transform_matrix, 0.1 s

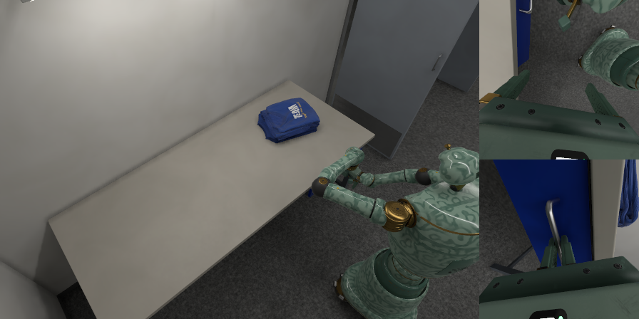R 638 87 715, 83 38 -41, 38 18 91, 10. L 451 205 910, -1 0 -100, -91 -41 1, 110. Base. Camera -385 996 2342, 62 -15 -77, -26 -96 -3
right matrix: -0.420 0.375 0.826 0.638 0.908 0.177 0.381 0.087 -0.003 0.910 -0.415 0.715; gripper: 0.010
left matrix: 0.408 -0.913 -0.005 0.451 -0.913 -0.408 -0.002 0.205 -0.001 0.005 -1.000 0.910; gripper: 0.110
base: 0.000 0.000 0.000

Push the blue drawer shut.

right matrix: -0.415 0.377 0.828 0.643 0.910 0.175 0.376 0.088 -0.003 0.909 -0.416 0.714; gripper: 0.000
left matrix: 0.408 -0.913 -0.008 0.453 -0.913 -0.408 -0.002 0.206 -0.001 0.008 -1.000 0.909
